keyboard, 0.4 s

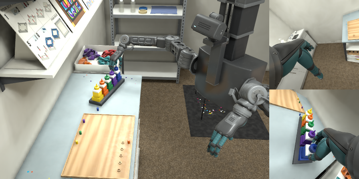R -141 974 1821, -2 100 0, -76 -2 -66, 50, tips 15 14 125, 24 79 125, 6 79 126, -10 40 66. L 323 725 749, -1 100 0, 81 1 58, 96, tips 15 12 123, 21 -106 124, 4 -106 125, -13 -107 122. Base. Camera 1103, 0 54 84, 100 0 0

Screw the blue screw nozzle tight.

R> r1 q30 j1
